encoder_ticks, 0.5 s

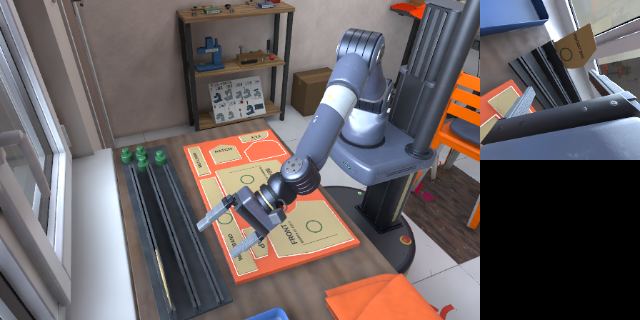R joints -36 56 60 -70 30 7, 714 340 864, 84 2 -54, 54 -14 83, 110. Torso joints 383. Base. Camera 846 807 1450, -29 -74 -61, -93 36 0
1642,2690,2735,1247,2391,2127,110,383,0,0,2048

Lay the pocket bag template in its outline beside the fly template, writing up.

1661,2763,2598,1312,2392,2493,110,383,0,0,2048
